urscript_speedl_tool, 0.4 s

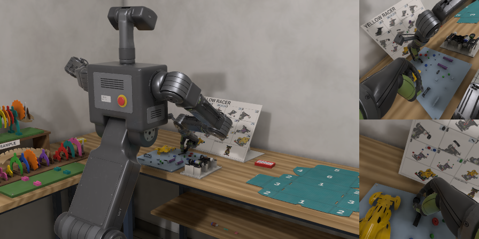R 26 649 2057, -24 94 24, 71 0 70, 8, tips 15 30 124, 15 61 126, 6 44 65, -9 41 57, -21 40 52. L -146 550 1963, 11 97 -23, -90 0 -43, 0, tips 17 -39 106, 19 -51 108, 6 -43 68, -10 -41 61, -21 -40 55. Base. Camera 664, 0 23 97, 100 0 0

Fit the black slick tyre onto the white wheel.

speedl(in_tool([0.005, -0.001, -0.016, 0.00, 0.00, 0.00]), a=5) # right
rq_move(255) # right
set_thumb([0.000, 0.000, 0.000]) # right
set_index([0.000, 0.000, 0.000]) # right
set_middle([0.000, 0.001, -0.003]) # right
set_ring([-0.001, 0.002, -0.003]) # right
set_little([-0.001, 0.002, -0.002]) # right
speedl(in_tool([0.000, 0.000, 0.000, 0.00, 0.00, 0.00]), a=5) # left
rq_move(255) # left
set_thumb([0.000, 0.000, 0.000]) # left
set_index([0.000, 0.000, 0.000]) # left
set_middle([0.000, 0.000, 0.000]) # left
set_ring([0.000, 0.000, 0.000]) # left
set_little([0.000, 0.000, 0.000]) # left
set_base([0.000, 0.000, 0.000])
